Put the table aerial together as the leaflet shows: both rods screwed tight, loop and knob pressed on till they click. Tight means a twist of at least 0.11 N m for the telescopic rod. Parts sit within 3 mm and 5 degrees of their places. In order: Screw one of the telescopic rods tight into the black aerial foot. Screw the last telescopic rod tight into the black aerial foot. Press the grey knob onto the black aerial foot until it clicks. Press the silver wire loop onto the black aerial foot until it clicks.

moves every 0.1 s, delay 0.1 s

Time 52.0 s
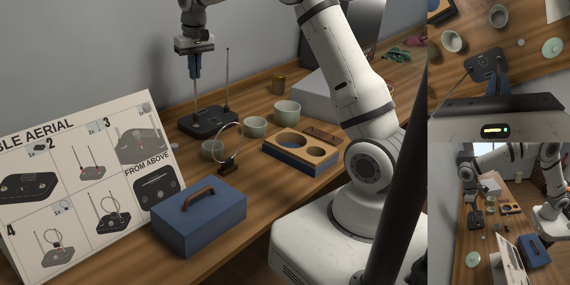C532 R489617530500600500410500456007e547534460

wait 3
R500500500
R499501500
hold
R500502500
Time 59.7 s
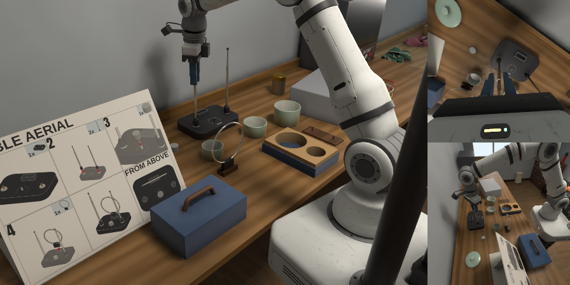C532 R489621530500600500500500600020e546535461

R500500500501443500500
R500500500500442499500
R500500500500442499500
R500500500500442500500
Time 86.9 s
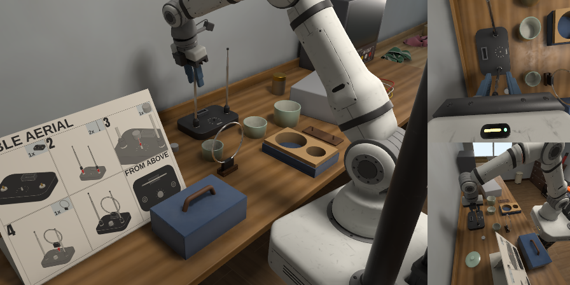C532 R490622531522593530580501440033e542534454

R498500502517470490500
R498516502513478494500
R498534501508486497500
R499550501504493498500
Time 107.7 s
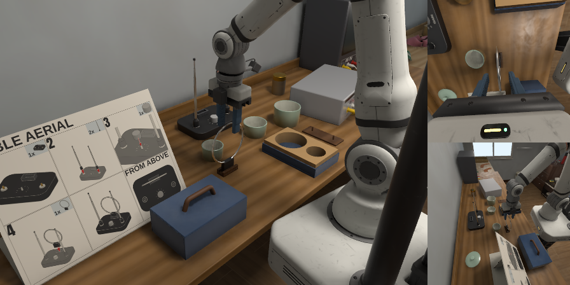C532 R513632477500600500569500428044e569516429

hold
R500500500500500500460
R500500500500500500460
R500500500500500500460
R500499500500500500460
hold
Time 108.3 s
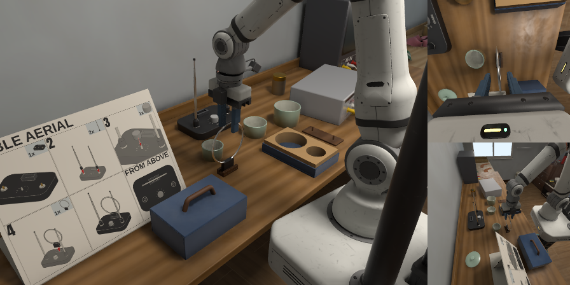C532 R513632477500600500569500428027e569516429

hold
hold
hold
hold
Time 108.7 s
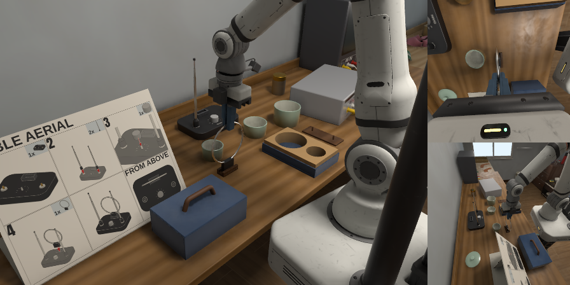C532 R513632477500600500569500428004e569515429

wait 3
R500487500
R500472500
R501456500
R501447501
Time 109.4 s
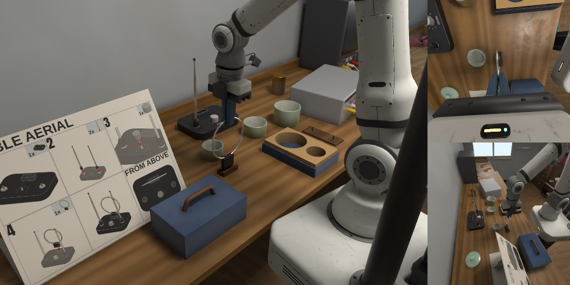C532 R513624477500600500569500428004e574514425

R501441504
R501439507
R500439511
R500441516
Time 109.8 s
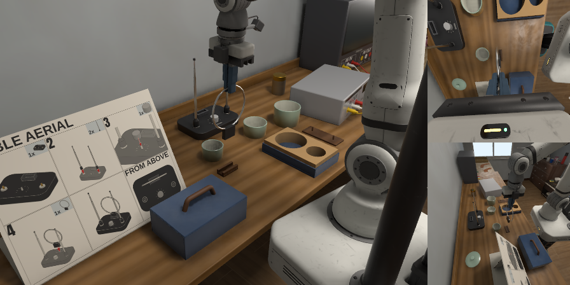C532 R514599479500600500569500428004e580513419

R501445525
R502452535
R502467547
R500481557
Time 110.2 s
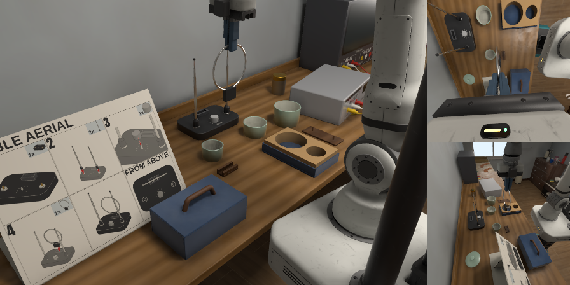C532 R514576491499600500569500428004e577514425

R496490562
R492494563
R486496561
R480497559
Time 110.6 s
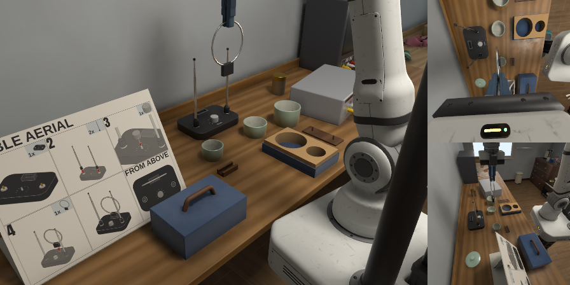C532 R511571520500600499569499428004e565520444

R474499557
R470504553
R471520546
R476537538
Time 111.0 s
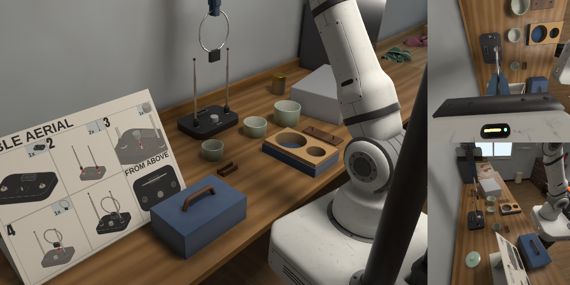C532 R501572540500600499569500428004e550537467

R482550527
R487557519
R492560511
R495561507
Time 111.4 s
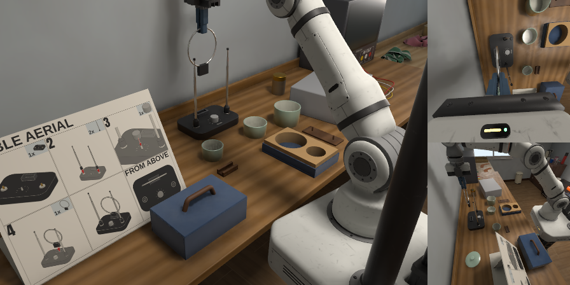C532 R494594550500600499569500428004e546545474

R497557504
R498549502
R499536501
R500523500
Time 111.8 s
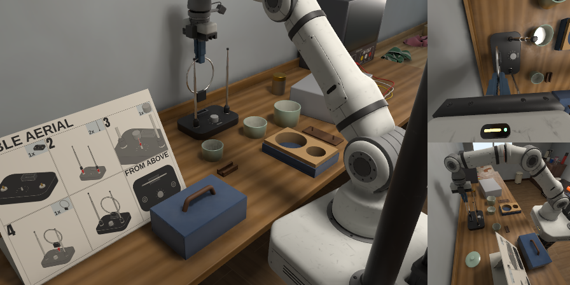C532 R493616552500600500569500428004e544547475

R500511500
hold
hold
hold
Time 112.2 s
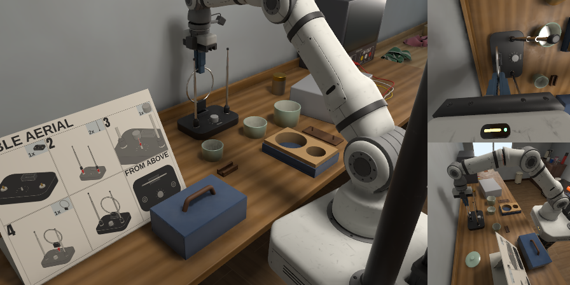C532 R492621552500600500569500428004e544548476

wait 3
R501501500
R501503501
R501504501
R501503500
R500502500
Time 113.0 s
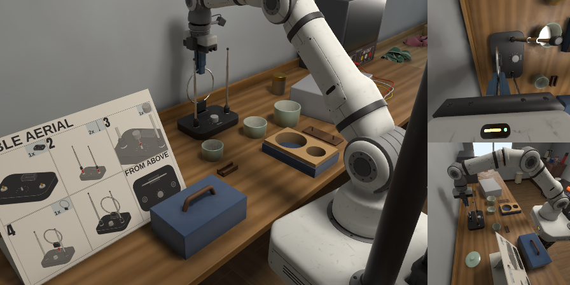C532 R493622552500600500569500428004e544548476

R500502500
R500503500
R500503500
R500503500
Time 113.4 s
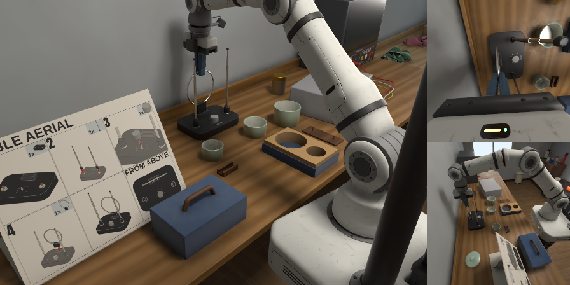C532 R493623552500600500569500428004e544548476

R500503500
hold
hold
hold
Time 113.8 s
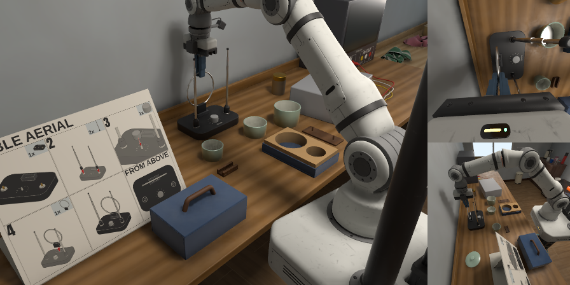C532 R493624552500600500569500428004e544549476

hold
R500502499
R500504499
R500505500
R500505500
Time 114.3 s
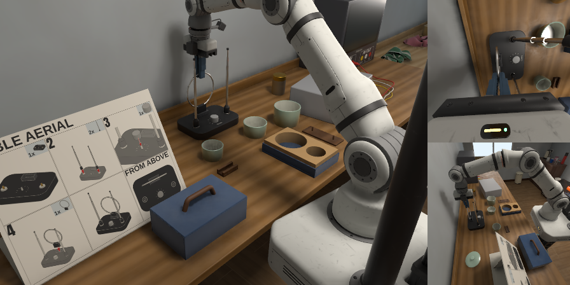C532 R493626552500600500569500428004e544549477

R500504500
R500505500
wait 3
R500503500
R500501500
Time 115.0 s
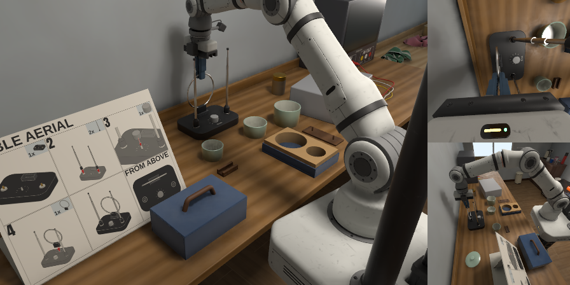C532 R493626552500600500569500428004e544549477

R500500500
R500499500
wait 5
R500498500
hold
hold
R500499500
R500500500
hold
hold
hold
hold
R500501500
hold
hold
R500501500500500500532
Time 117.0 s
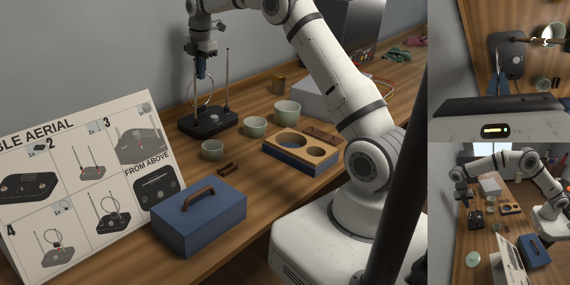C532 R493626552500600500569500428004e544549477

hold
hold
hold
hold
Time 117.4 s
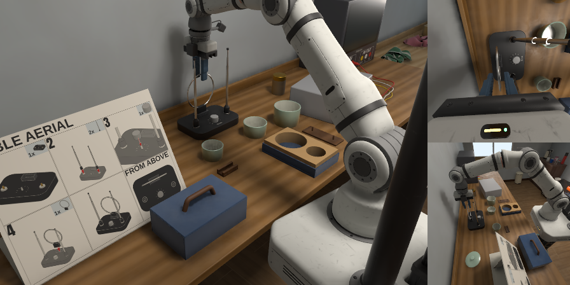C532 R493626552500600500569500428036e544549477

R500500500
R500493500
R500481500
R501465498
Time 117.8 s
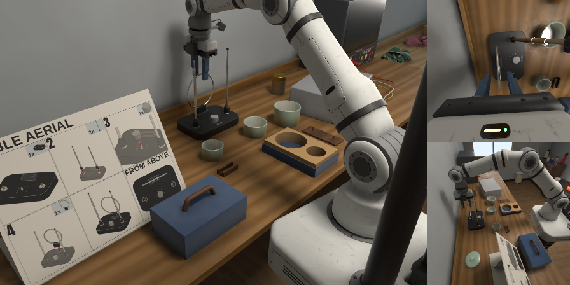C532 R493621552500600500569500428036e544548476

R503452496
R508446489
R515448479
R519455471
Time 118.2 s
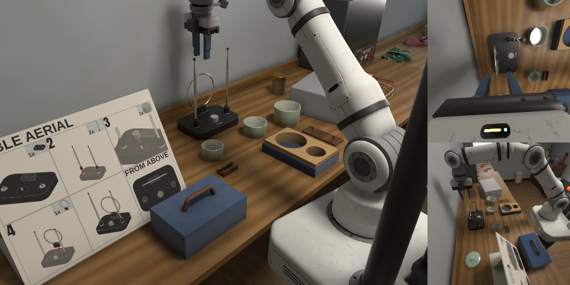C532 R496602548500600500569500428036e548540470

R521464468
R518475473
R513484481
R508491490
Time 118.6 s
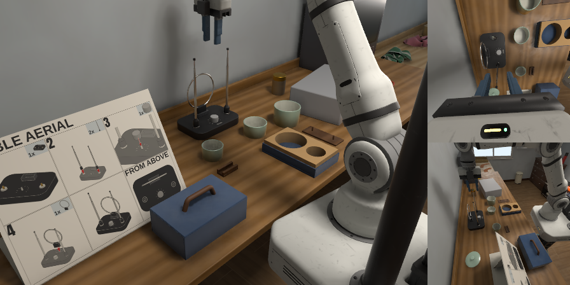C532 R503590537500600500569500428036e556530459

R503496496500500500500
hold
hold
hold
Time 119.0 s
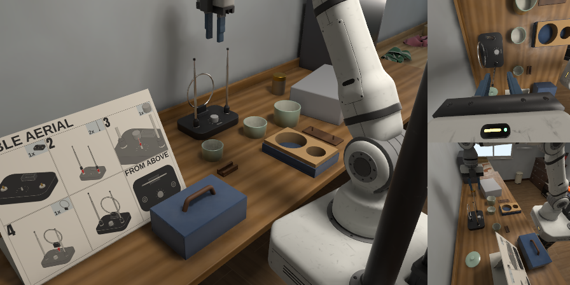C532 R504589536499600500569501428036e557529458

hold
hold
hold
hold
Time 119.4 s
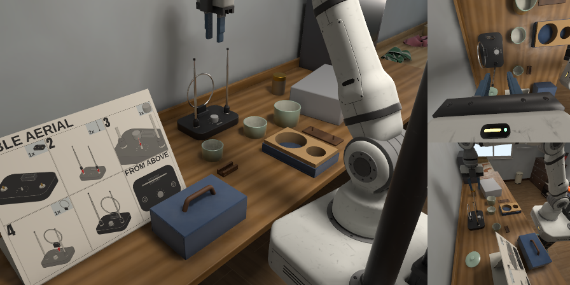C532 R504589536500600500569500428036e557529458

hold
hold
hold
hold
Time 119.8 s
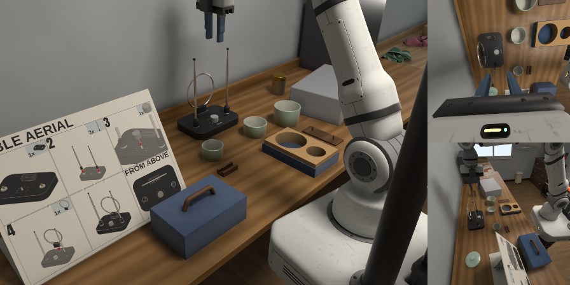C532 R504589536500600500569500428036e557529458

done
